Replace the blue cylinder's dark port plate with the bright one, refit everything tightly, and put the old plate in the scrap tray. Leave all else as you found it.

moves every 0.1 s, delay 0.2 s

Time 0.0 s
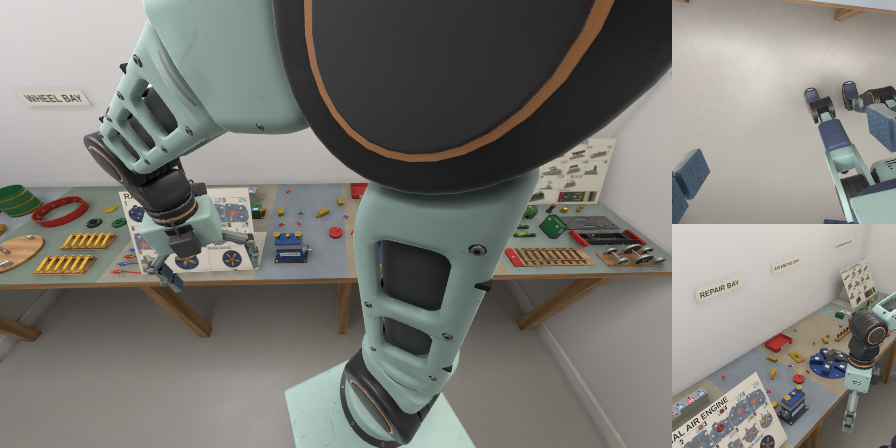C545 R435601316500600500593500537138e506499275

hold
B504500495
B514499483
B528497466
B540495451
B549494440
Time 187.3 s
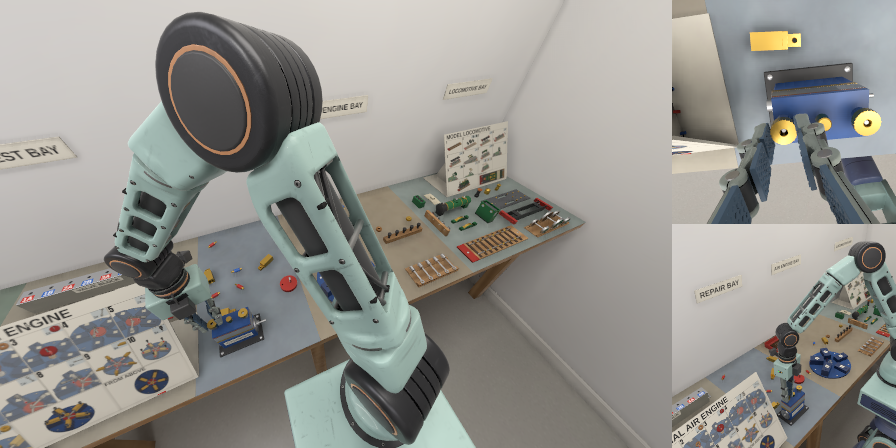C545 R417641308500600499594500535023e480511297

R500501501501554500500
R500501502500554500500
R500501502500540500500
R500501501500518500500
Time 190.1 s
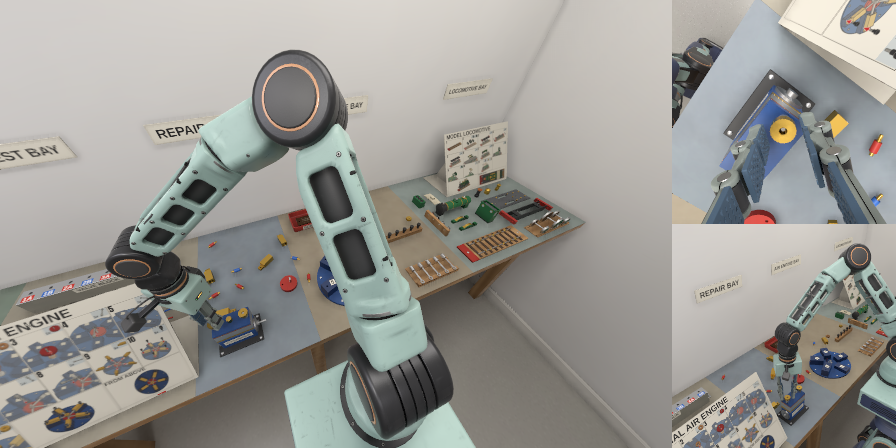C545 R417640308500600500400500505033e488522322

R500500500500447501500
R500500500500447500500
R500501500500446500500
R499501500500446500500
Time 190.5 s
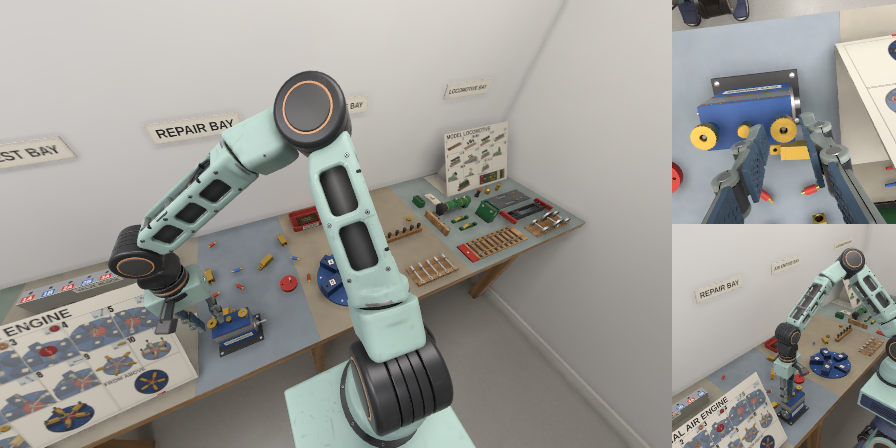C545 R417640308500600500426500432033e490529330

R500501500500447500500e504521519
R500501500500450500500
R500502500500466500500
R500502500500484500484
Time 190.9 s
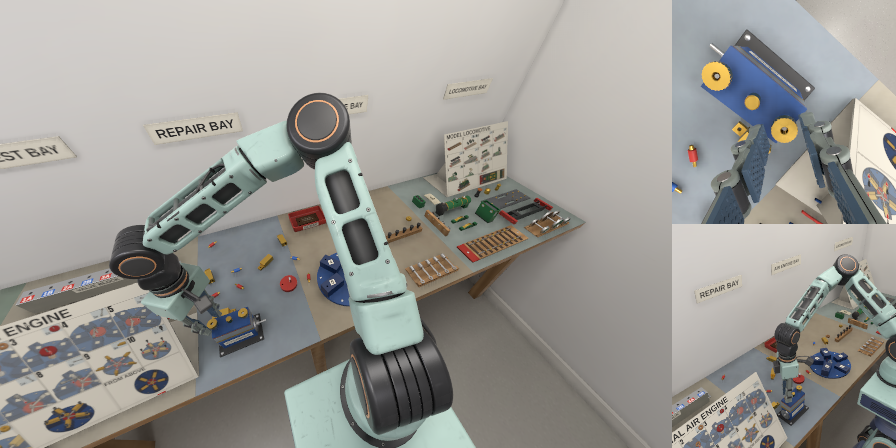C545 R417641308500600500487500401033e492535336

R500501500500502500500
R500500500500517500500
R500500501500534500500
R500500501500548500500e498484488
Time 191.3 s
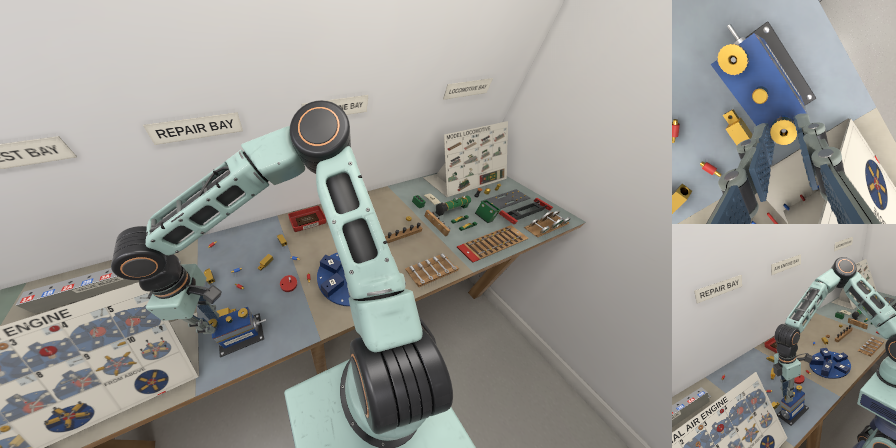C545 R417641308500600500499500400024e492537338

R500500501500554500491
R500500501500555500500
R500500500501554499500
R500500500501554499500
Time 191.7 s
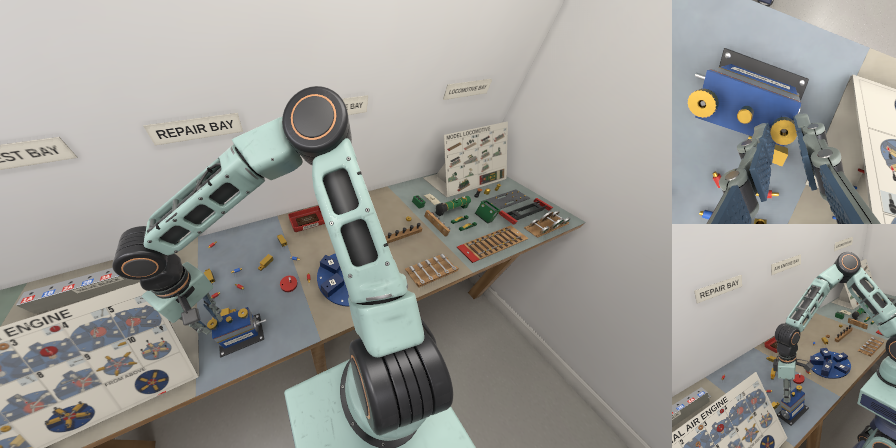C545 R417642308500600499430499428023e491530332

R500500500500554499500e495485481
R500500500500553499500
R499500500501554499500
R499500500501554499500
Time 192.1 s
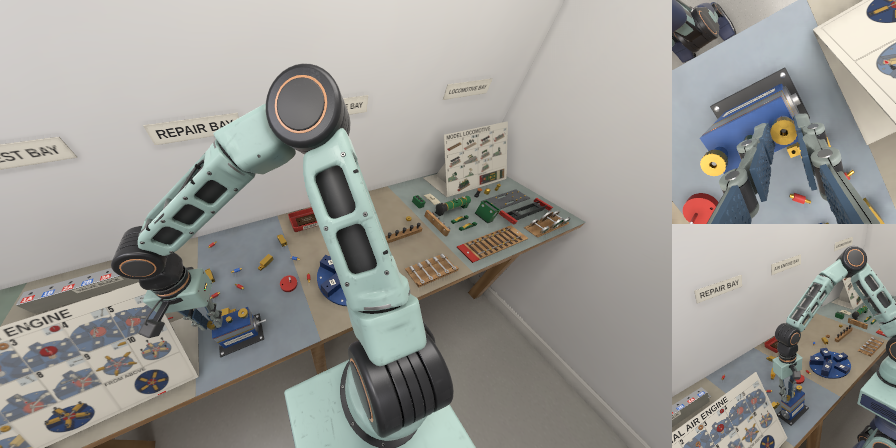C545 R417641308500600499400499491023e489524325

R499500500500554499500
R499500500500554500500e495490483
R499500500500553500500
R499500500500554500500
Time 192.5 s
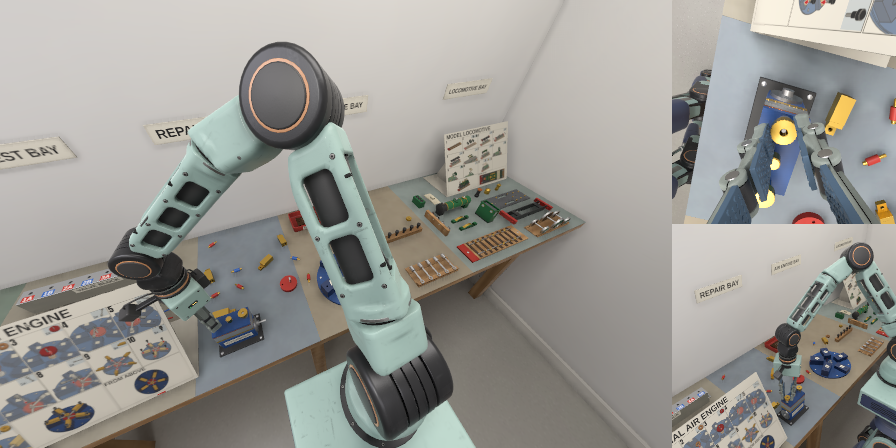C545 R417641308500600500426500567023e486518316

R499500501500554500500
R499500501500554500500
R499500501500554500500
R499500501500554500500
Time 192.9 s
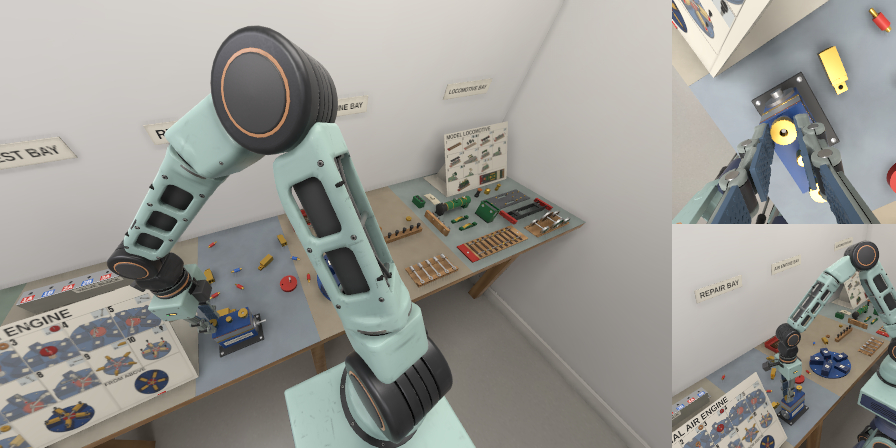C545 R417641308500600500507500600023e483514306

R499500501500554499500
R499500501500553500500
R499500501500554500500
R499500501501555500500e496498488
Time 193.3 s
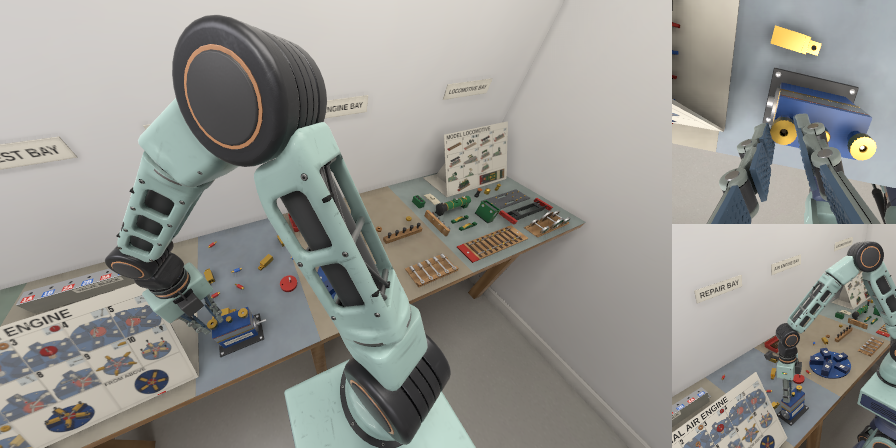C545 R417641308500600500571500571023e481512301

R499500501501554500500
R499500501500554500500
R500500501500554500500
R500500501500550499500
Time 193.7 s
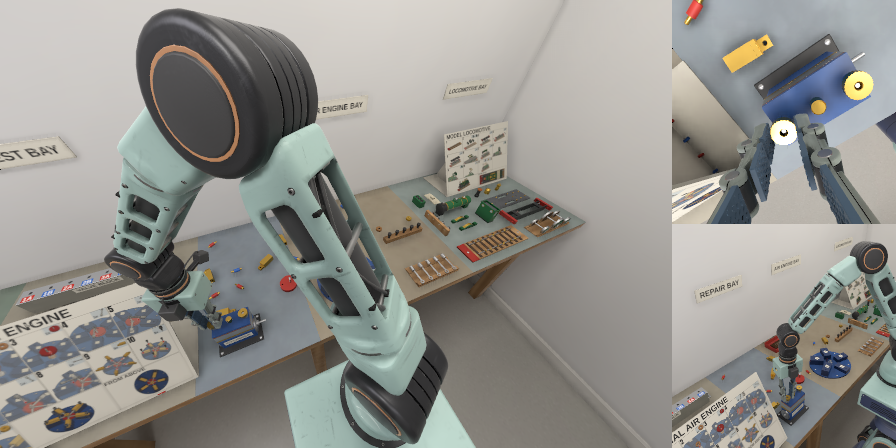C545 R417641308500600500599500487023e478510294

R500500501500531499500
R500500501500511500500
R500500501500502500500
hold
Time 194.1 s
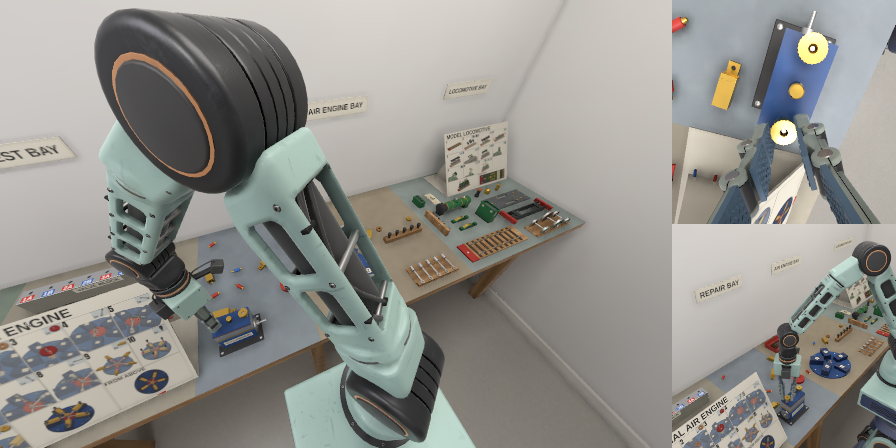C545 R417641308500600500582500442023e477510290

hold
R500500501501491500510
R500499501501480500500
R500498501500465500500
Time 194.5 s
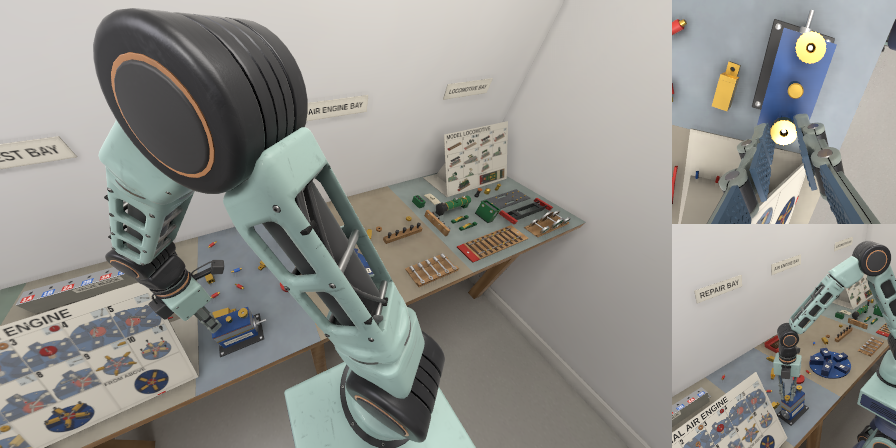C545 R417641308500600500584500445025e477510290

R500498500500453499500
R500499500500447500500
R500500500500447500500
R501501500500447500500
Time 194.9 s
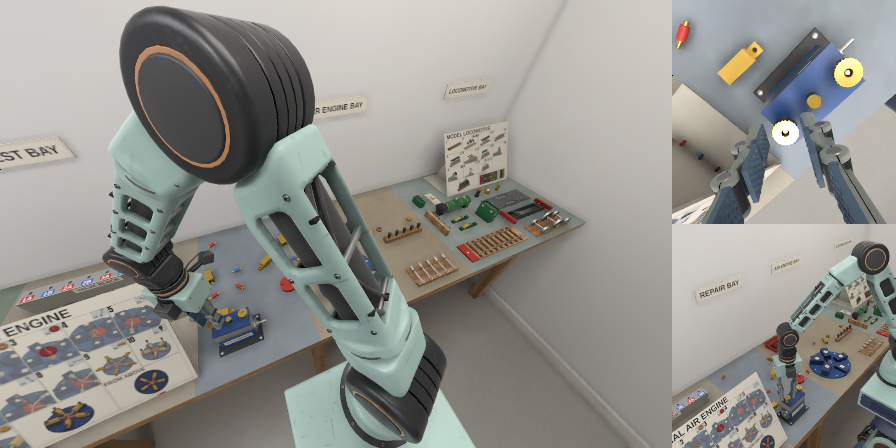C545 R417640308500600500600500506033e479510294

R500501499500447500500e505504517
R500500499500447500500
R500500501500447500500
R501500500500446500500
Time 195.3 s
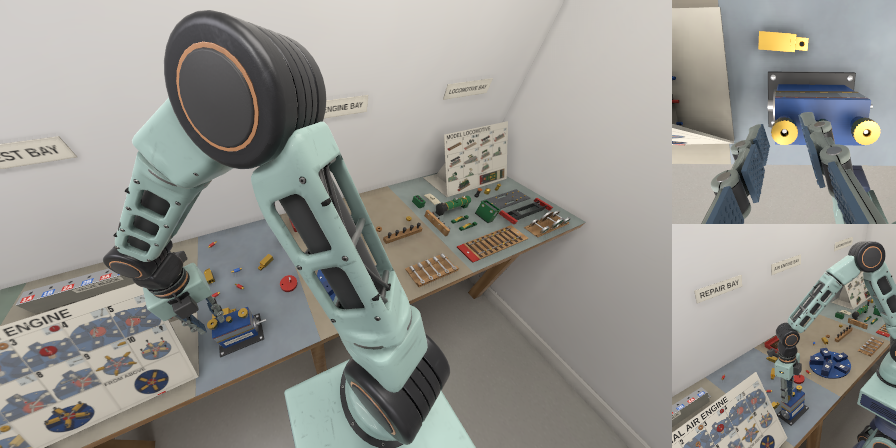C545 R417641308500600500565500576033e481512300

R500500500500447500500
R500500500500446500500
R500500500500447500500
R500500500500447500500e506509520
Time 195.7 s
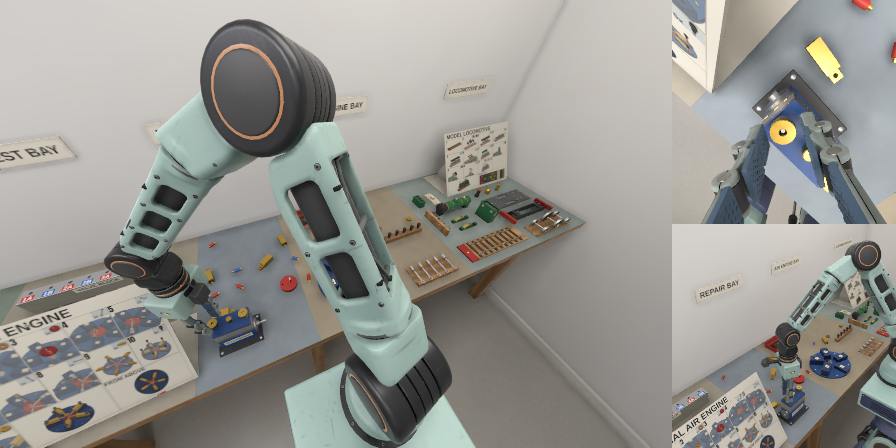C545 R417641308500600500490500599033e484514307

R500500500500447500500
R500500500500447500500
R500500500500448500500
R500501500500447500500
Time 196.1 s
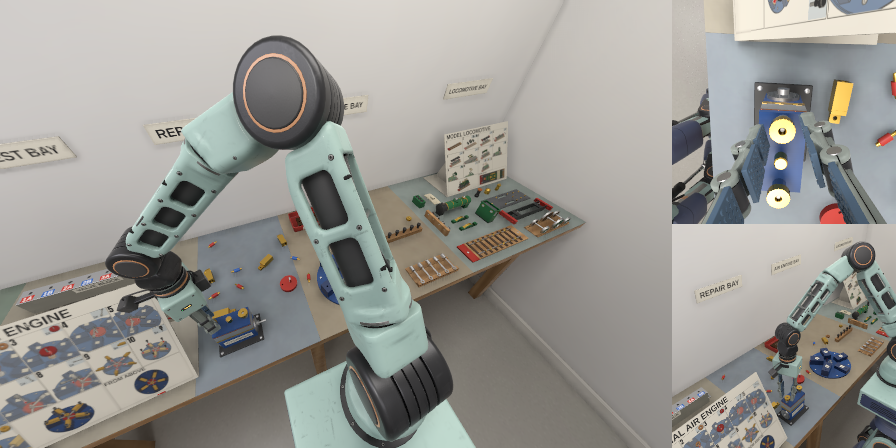C545 R417641308500600500421500562033e486518315

R500500500500446500500
R500500500500447500500e506516523
R500500500500447500500
R500500500500446500500
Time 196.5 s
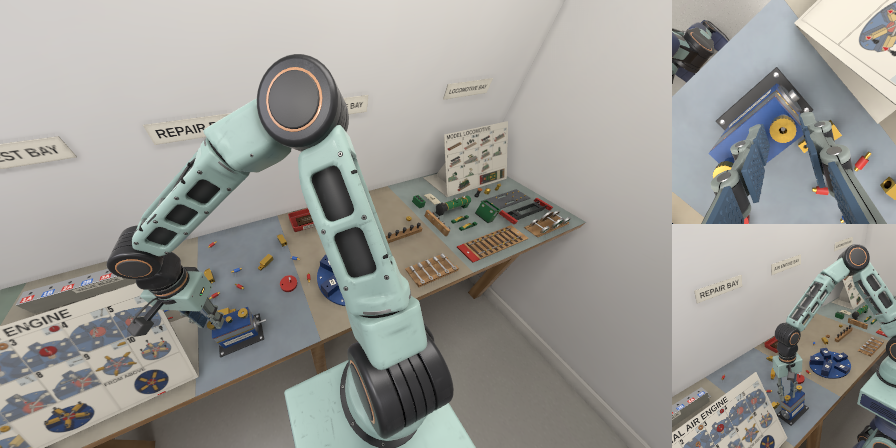C545 R417641308500600500401500486033e489524324

R500500500500447500500
R500500500500447500500
R500501500500447500500
R500501500500447500500e504521518
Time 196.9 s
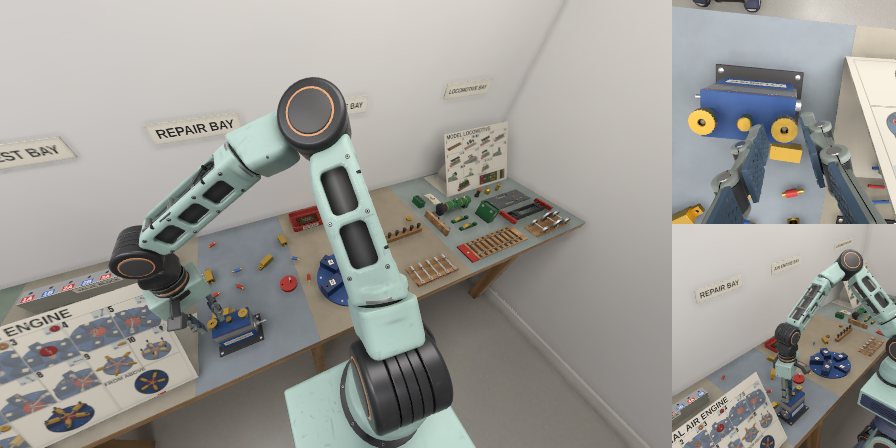C545 R417641308500600500442500418033e491531332

R500501500500450500500
R500502500500466500500
R500502500500485500484
R500501499499502500500
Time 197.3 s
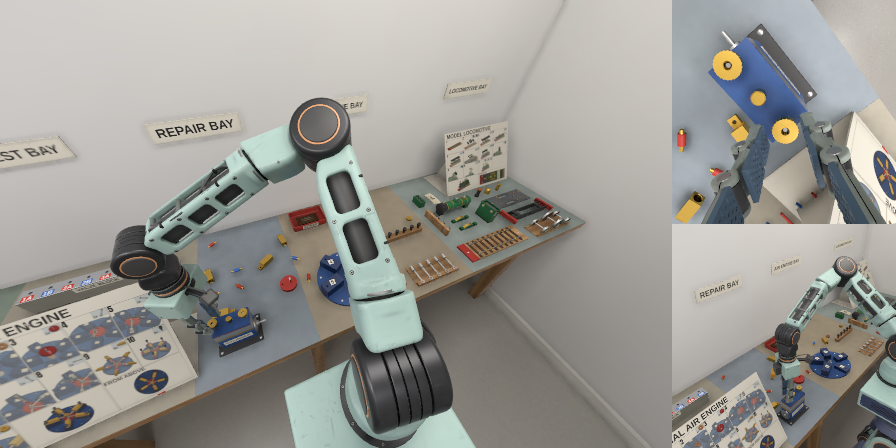C545 R417641308500600500507500400033e492538338

R500500500500517500500
R500500500500534500500
R500500501500547500500e498484488
R500500501500554500500
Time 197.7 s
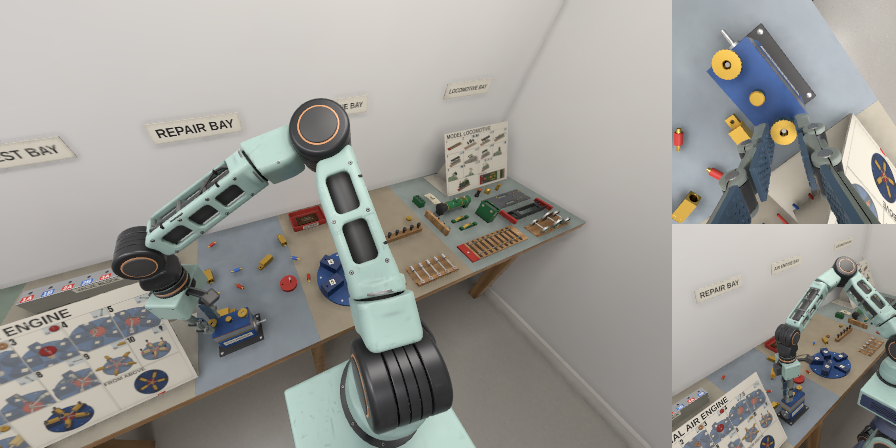C545 R417641308500600500493500400023e492537338

R500500501500555500492
R500500501500555499500
R500500501501553499500e494484481
R500500500501554499500
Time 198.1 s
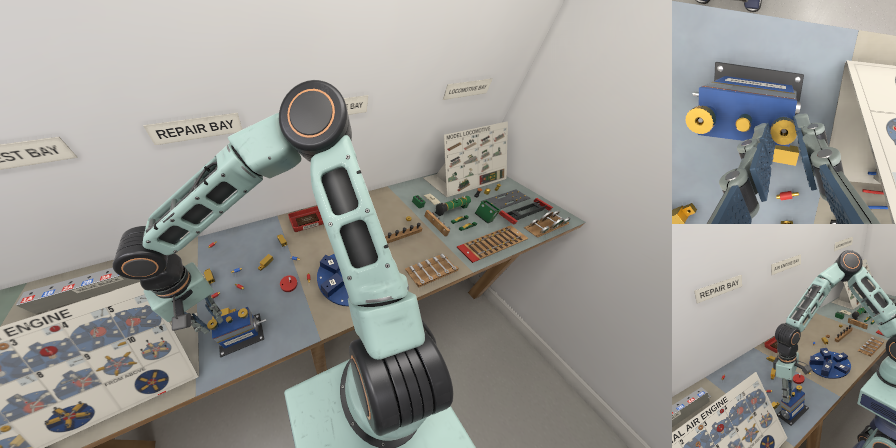C545 R417642308500600499417499444023e490528330

R500500500501554499500
R499500500500554499500
R499500501500553500500
R499501501500553500500
